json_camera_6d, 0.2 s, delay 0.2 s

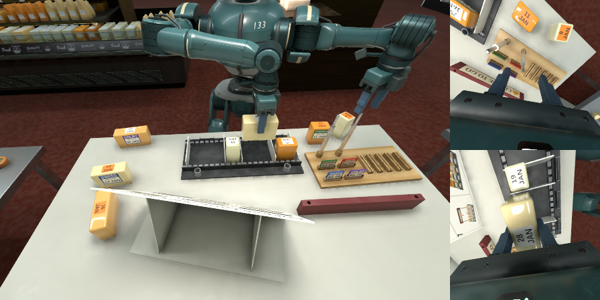R 110 -83 638, 1 69 72, -5 -72 69, 45. L 435 -132 612, 2 68 73, 91 -31 26, 57. Base. Camera 595, -2 -69 -73
{"right": {"position": [0.110, -0.083, 0.638], "rotation": [-0.999, 0.043, -0.023, -0.047, -0.722, 0.690], "gripper": 0.045}, "left": {"position": [0.435, -0.132, 0.612], "rotation": [-0.405, -0.661, 0.632, 0.914, -0.311, 0.261], "gripper": 0.057}, "base": [0.000, 0.000, 0.000]}

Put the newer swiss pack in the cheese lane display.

{"right": {"position": [0.117, -0.072, 0.656], "rotation": [-0.999, 0.043, -0.022, -0.046, -0.722, 0.690], "gripper": 0.041}, "left": {"position": [0.435, -0.132, 0.612], "rotation": [-0.405, -0.661, 0.632, 0.914, -0.311, 0.261], "gripper": 0.057}, "base": [0.000, 0.000, 0.000]}
